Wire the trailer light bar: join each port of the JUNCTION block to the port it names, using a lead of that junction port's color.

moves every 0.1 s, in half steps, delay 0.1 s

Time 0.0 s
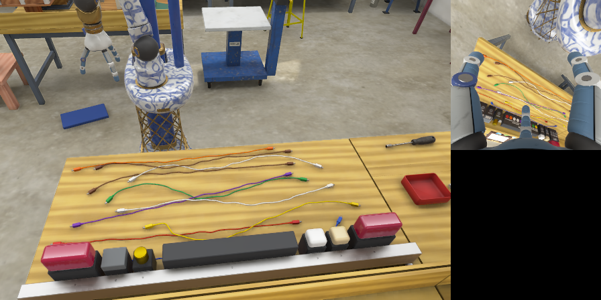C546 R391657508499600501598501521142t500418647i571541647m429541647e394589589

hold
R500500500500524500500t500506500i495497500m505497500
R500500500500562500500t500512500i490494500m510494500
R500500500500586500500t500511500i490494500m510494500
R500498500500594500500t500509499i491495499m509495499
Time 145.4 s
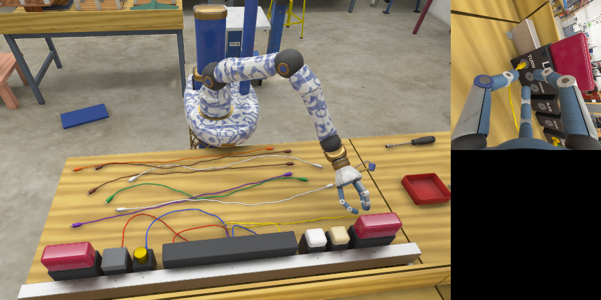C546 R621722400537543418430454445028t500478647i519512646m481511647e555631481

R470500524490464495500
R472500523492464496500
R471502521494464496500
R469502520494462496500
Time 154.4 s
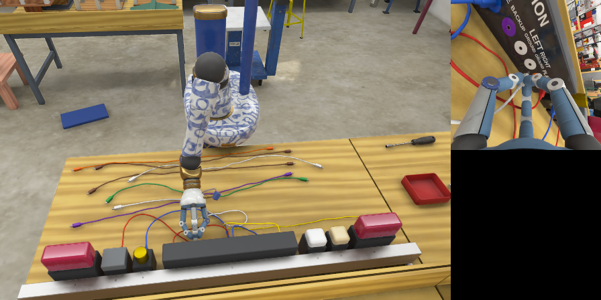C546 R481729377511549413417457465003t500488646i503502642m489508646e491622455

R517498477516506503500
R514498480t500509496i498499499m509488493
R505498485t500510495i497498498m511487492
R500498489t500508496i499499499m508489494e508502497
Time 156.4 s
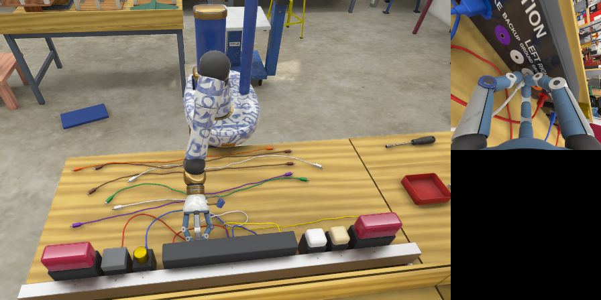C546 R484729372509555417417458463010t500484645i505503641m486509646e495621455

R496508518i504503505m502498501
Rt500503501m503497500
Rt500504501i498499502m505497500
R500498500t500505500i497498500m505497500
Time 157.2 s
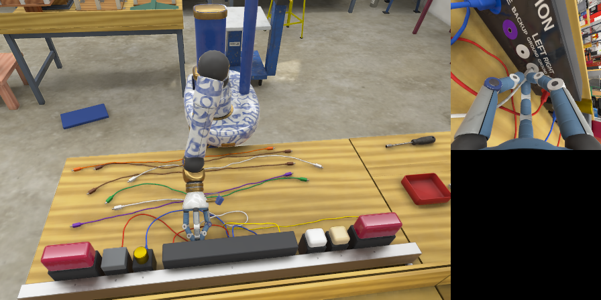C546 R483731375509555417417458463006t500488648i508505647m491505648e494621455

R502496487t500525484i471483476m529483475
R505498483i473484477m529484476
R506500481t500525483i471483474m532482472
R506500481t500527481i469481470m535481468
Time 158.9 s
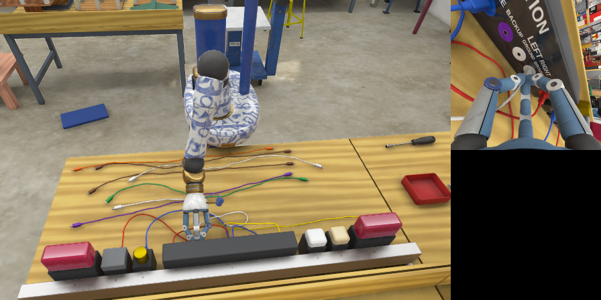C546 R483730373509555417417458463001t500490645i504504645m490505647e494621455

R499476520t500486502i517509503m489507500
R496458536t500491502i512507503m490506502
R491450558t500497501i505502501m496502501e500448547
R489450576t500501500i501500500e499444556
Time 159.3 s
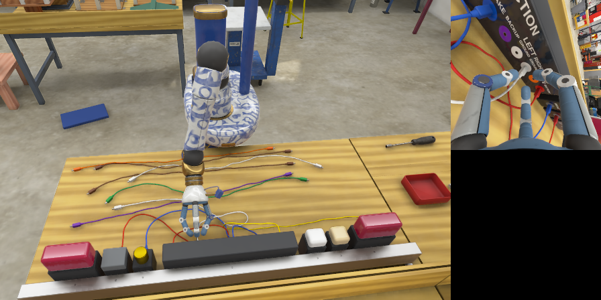C546 R482722381509555417417458463030t500477647i520512646m480511646e493613462

R493458579
R491470569i499500500m501500500
R495484540
R498494513
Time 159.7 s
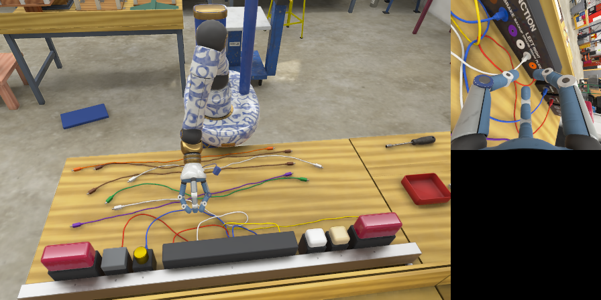C546 R480715394509555417417458463029t500478647i520511646m480511646e492605471

hold
hold
B500499500
B497494500
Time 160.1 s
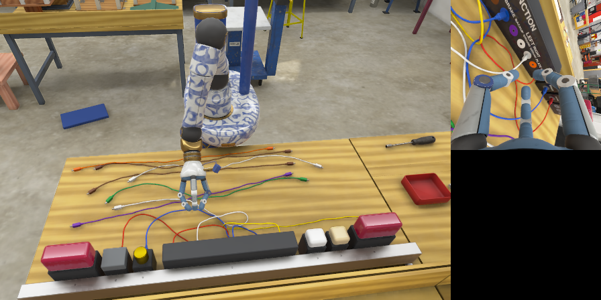C546 R480715395509555417417458463028t500478647i519511646m481511646e492604472

B492484500
B488474500
B486469499
B486469499
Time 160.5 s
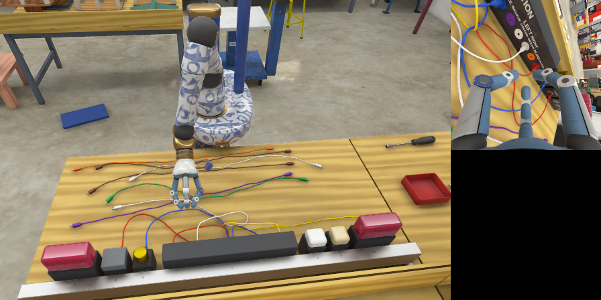C546 R472715398509555417417458463028t500478647i519511646m481511646e485604474

B487473500
B491482500
hold
hold
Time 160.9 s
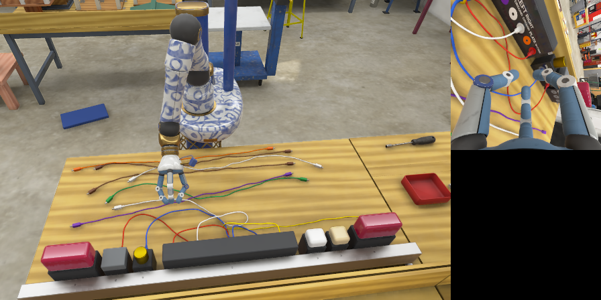C546 R460715401509555417417458463028t500478647i519511646m481511646e472604478

hold
hold
hold
hold
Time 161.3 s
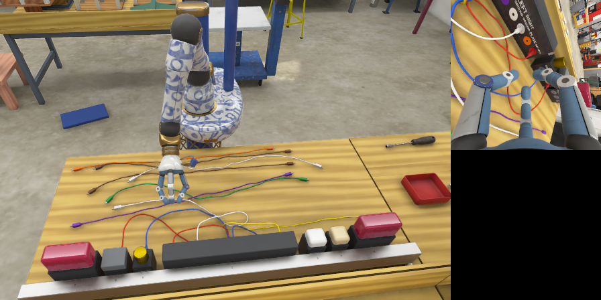C546 R461715401509555417417458463028t500478647i519511646m481511646e473604478

R476506511500504500500
R452510521500508500500
R452510521500520500500
R465508515500532500500
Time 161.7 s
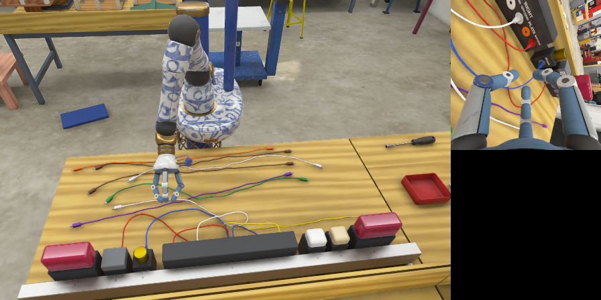C546 R453716404503555417414458470028t500478647i519511646m481511646e471605477

R472508512502536499500
R473508514501536497500
R472506512499538498500
R472506512500538500500
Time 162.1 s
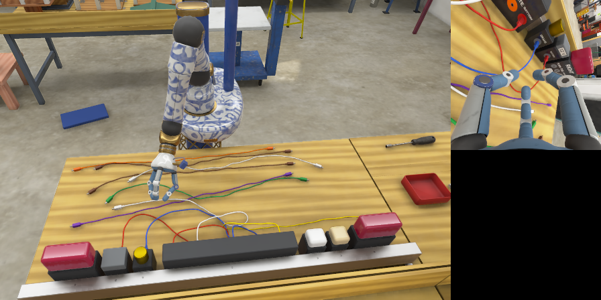C546 R447718407483556419409459490028t500478647i519511646m481511646e475605477

R472508512502538499500
R471508513502538499500
R471508513500536500500
R472508510500536500500
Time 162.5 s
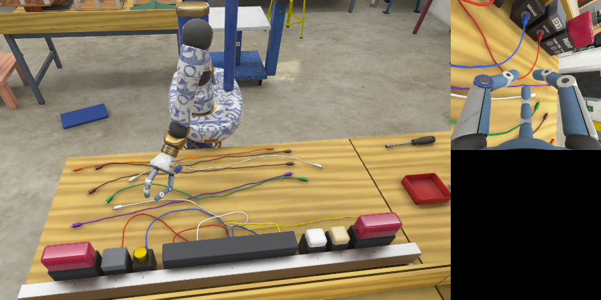C546 R440719410462556427410459516028t500478647i519511646m481511646e481606476

R474510510502538499500e545518488
R474512510502538499500
R471512508500538500500
R470512506500538500500
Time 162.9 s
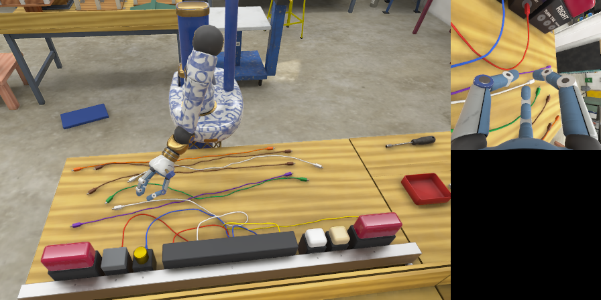C546 R433722413443557441418459540028t500478647i519511646m481511646e489610473

R472514504502536499500
R471516502502536499500
R472520499500538500500
R474522499500536500500
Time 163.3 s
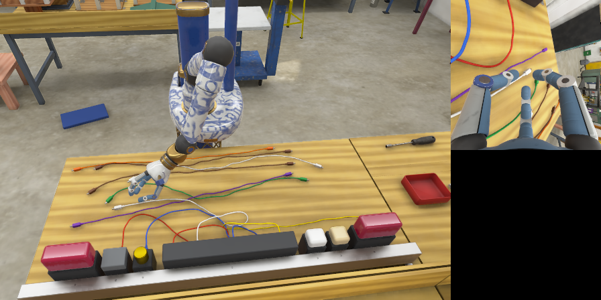C546 R425725414429557459432459561028t500478647i519511646m481511646e497616469

R475526496500528500500
R475526496500518500500
R483518500500510500500
R494506500
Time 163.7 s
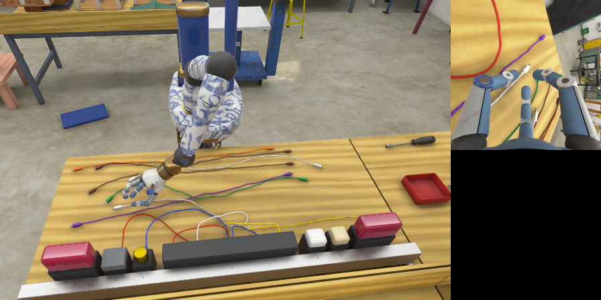C546 R420730414422557473445459572028t500478647i519511646m481511646e500625463

hold
hold
hold
Re485492501
Re460482500
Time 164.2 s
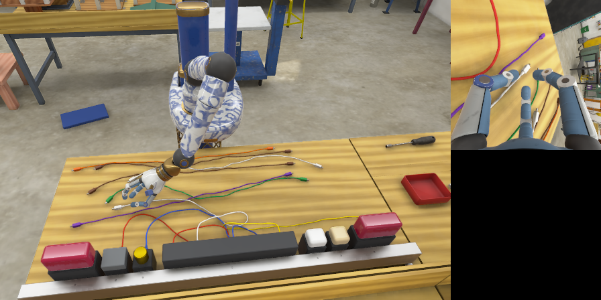C546 R420731414422557474445459573028t500478647i519511646m481511646e498625462

R498498501e442476500
Re439478501
Re439482501
Re448486502
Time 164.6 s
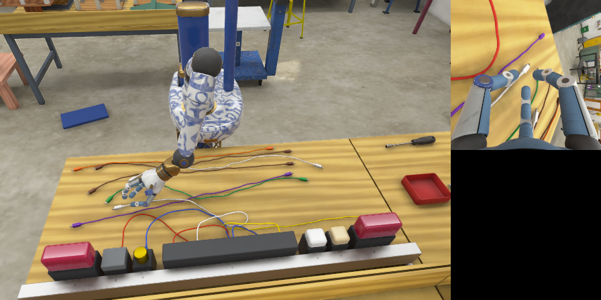C546 R420731414422557474445459573028t500478647i519511646m481511646e488622462

R498498501
hold
hold
R500500500
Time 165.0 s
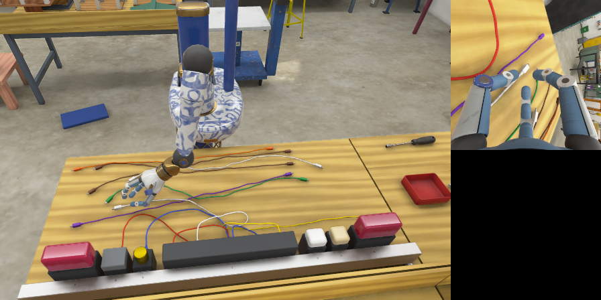C546 R420730414422557473445459573028t500478647i519511646m481511646e482620462

hold
R490504497
R470514494
R457522492
R453526494
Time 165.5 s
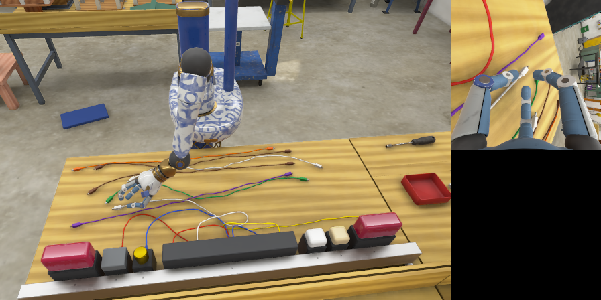C546 R415733413422557474445459573028t500478647i519511646m481511646e480622461

R461524493t500505500i496497500m504497500
R475524496t500511500i491495500m509494500
R489522498t500509500i492495500m508495500
R497514499t500504498i495497498m505497498
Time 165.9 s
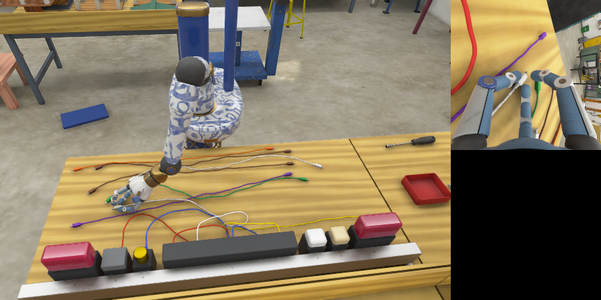C546 R408739412422557474445459573013t500486647i513508647m487508647e476628457

R500510500t500505497i493496496m508495496
R500512500
R500512500i495497498m505493497
R501510502m504492497
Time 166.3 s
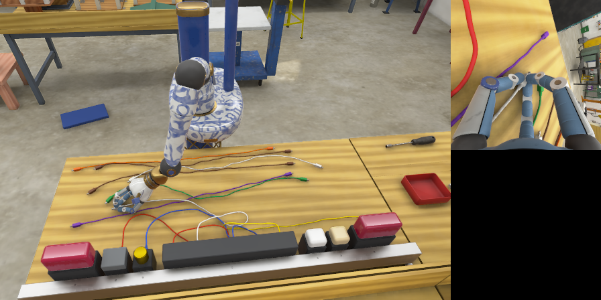C546 R408740412422557473445459573006t500489645i507504643m490510645e476629456

R501510502m503491497
Rm503490497
R501502502
R501490502
R501472502
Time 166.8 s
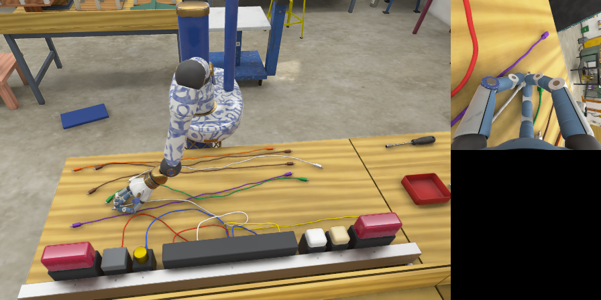C546 R408739412422557473445459573005t500488645i505503643m490509646e476629456

R500454500
R500458500
R500480500
hold
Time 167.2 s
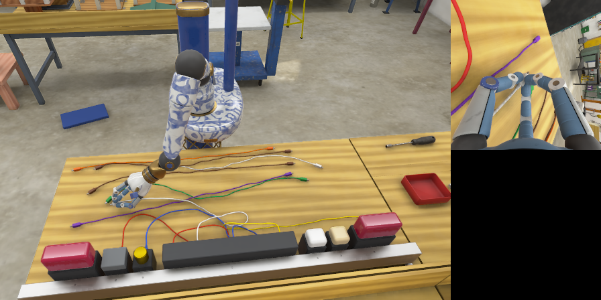C546 R408732412423557473445459573006t500487646i505503643m488507646e476623460

R500498500
hold
R494496489t500508496i496498497m509490494
R480492469500498500500t500511495i493496495m512488491
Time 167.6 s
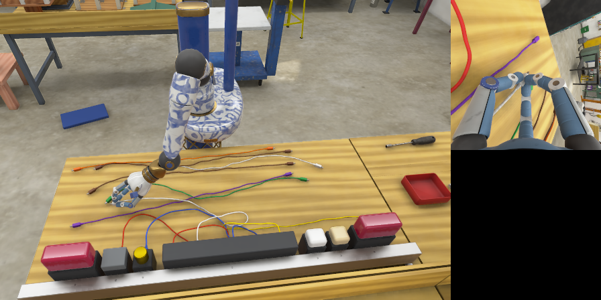C546 R408731411422557473445459573005t500487646i505503642m488507646e476623460

R473490461500488500500i493496495
R478490468498474501500t500512494m512487491
R481490477497466503500i497498498
R482494481497464503500
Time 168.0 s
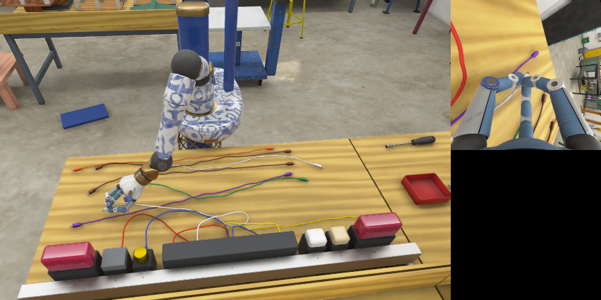C546 R403730404426557463436459565002t500487646i501501640m489507646e473623460

R482494479498462501500
R482492479498460501500
R482492479496460501500
R482494479496462501500
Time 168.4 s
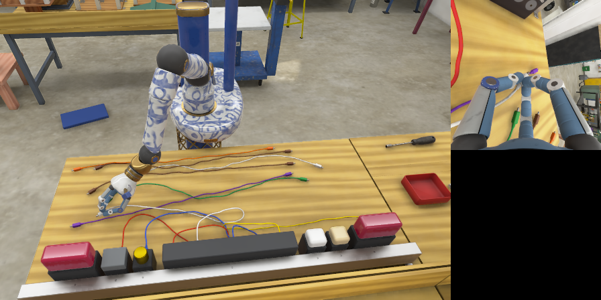C546 R400728398439555443421459545002t500487646i501501640m489507646e462621463

R482492479497462503500
R482492479497462503500m511486491
R481492477496460501500
R480492475496460501500
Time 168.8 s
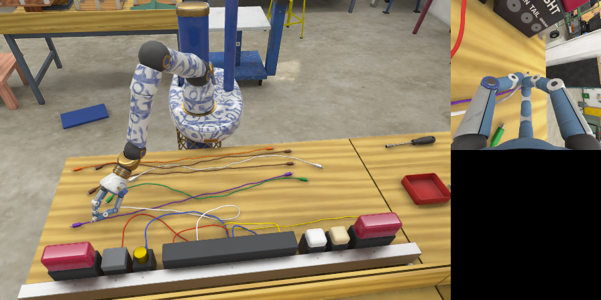C546 R397727393457553427412459522002t500487646i501501640m489507646e448620468

R479494478498460501500
R479496478498462501500
R479496478496462501500
R480494475496460501500
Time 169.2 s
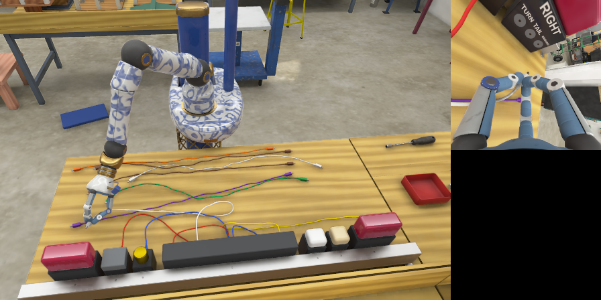C546 R394726387479552417409458497002t500487646i501501640m489507646e432623474

R480496475496460501500
R478498476496462501500
R475502466498468501500
R471506449498476501500m511485491
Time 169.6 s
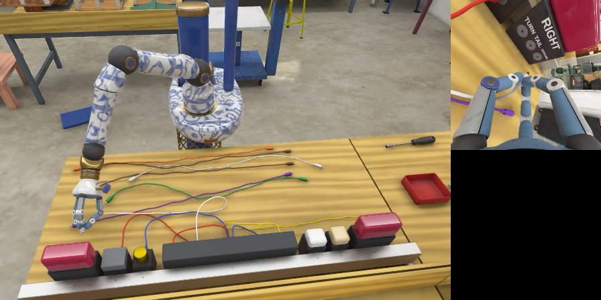C546 R390726381503549413414457473002t500487646i501501640m489507646e419631481

R472512440498486501500
R477520442
R486518461
R493508481
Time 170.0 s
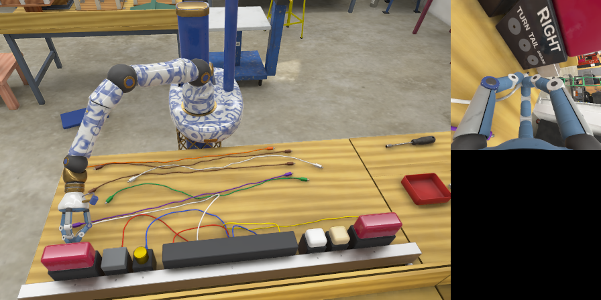C546 R385729369511549414417457465002t500487646i501500640m489507646e416645475

hold
hold
hold
hold
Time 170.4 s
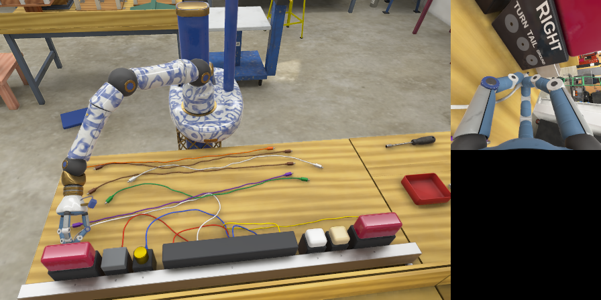C546 R384730368510549413417457466002t500487646i501500640m489507646e416648473

R507498485507496502500
R514496467511494502500
R515496465511496502500
R512496474511498502500m510485491
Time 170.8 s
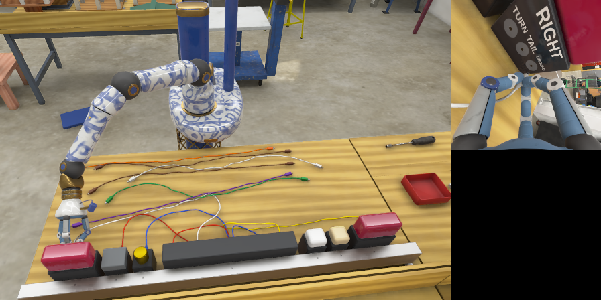C546 R386730364512554417418458461002t500487646i501500640m489507646e419649470

R507496483
R503498486
R502500489
R502500489
